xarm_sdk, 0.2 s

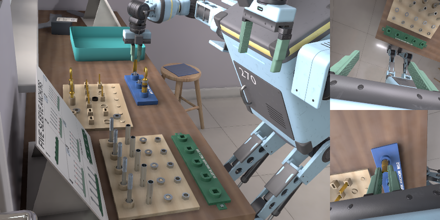R 350 -517 114, 0 0 -100, -99 14 0, 14. L 368 278 419, 0 0 -100, 0 -100 0, 110. Base. Camera 907 907 689, -40 -79 -47, -91 41 9
right.set_servo_cartesian([350.3, -516.9, 113.5, -179.8, -0.1, -97.9])
right.set_gripper_position(110)
left.set_servo_cartesian([367.6, 278.2, 418.7, -180.0, 0.0, 0.1])
left.set_gripper_position(850)
base.move(0.0, 0.0, 0.0)

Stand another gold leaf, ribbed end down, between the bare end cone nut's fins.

right.set_servo_cartesian([350.2, -515.5, 107.5, -179.8, -0.1, -97.9])
right.set_gripper_position(1)
left.set_servo_cartesian([367.6, 278.1, 418.7, -180.0, 0.0, 0.1])
base.move(-0.1, 0.0, 0.0)
